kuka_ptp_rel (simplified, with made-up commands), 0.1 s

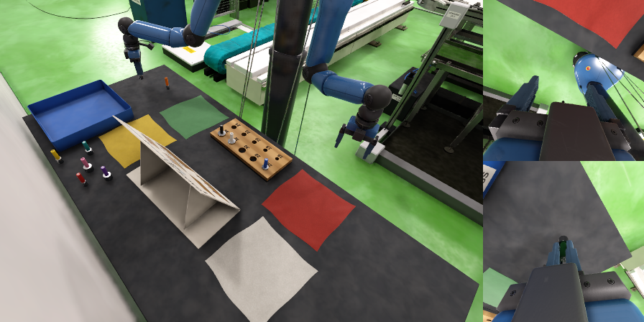R joints 71 18 79 0 -97 -25, 237 -658 77, 0 0 -100, -71 -71 0, 13. L joints 53 -10 121 0 -111 -53, 250 440 122, 0 0 -100, 0 -100 0, 94. Torso joints 815. Base. Camera 1034 413 786, -58 -32 -75, -51 86 3

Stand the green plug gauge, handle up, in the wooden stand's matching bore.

R: PTP_REL {A1 -1.81, A2 -1.74, A3 3.53, A4 -0.02, A5 -1.69, A6 1.34}
R: GRIP(0.4)
